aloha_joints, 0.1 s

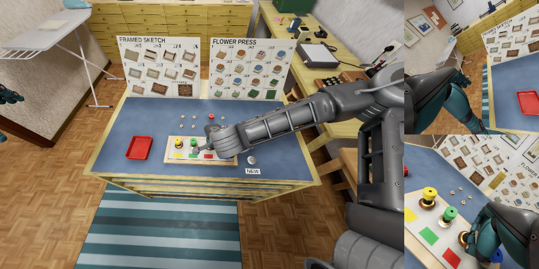R joints 115 49 -122 132 -124 76 -75, 461 -170 924, 0 0 -100, 96 -26 0, 1, tips 18 34 106, 19 56 108, 6 43 69, -10 41 61. L joints 99 53 -61 98 75 -98 40, 560 272 1213, 0 0 -100, -100 0 0, 96, tips 15 12 123, 21 -106 124, 4 -106 125, -13 -107 122. Torso joints 521. Base. Head -24 58. Camera 223 -28 1431, 49 -22 -85, -41 -91 0
[1.732, 0.923, -1.072, 1.718, 1.302, -1.709, 0.706, 1.00, 0.015, 0.012, 0.123, 0.021, -0.106, 0.124, 0.004, -0.106, 0.125, -0.013, -0.107, 0.122, 2.006, 0.848, -2.130, 2.305, -2.167, 1.324, -1.308, 0.01, 0.018, 0.034, 0.106, 0.019, 0.056, 0.108, 0.006, 0.043, 0.069, -0.010, 0.041, 0.061, 0.521, 0.000, 0.000, 0.000, -0.421, 1.010]

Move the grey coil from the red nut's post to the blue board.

[1.732, 0.923, -1.072, 1.718, 1.302, -1.709, 0.706, 1.00, 0.015, 0.012, 0.123, 0.021, -0.106, 0.124, 0.004, -0.106, 0.125, -0.013, -0.107, 0.122, 2.034, 0.859, -2.107, 2.309, -2.123, 1.338, -1.336, 0.00, 0.018, 0.038, 0.104, 0.019, 0.052, 0.106, 0.006, 0.043, 0.067, -0.010, 0.041, 0.059, 0.521, 0.000, 0.000, 0.000, -0.421, 1.010]
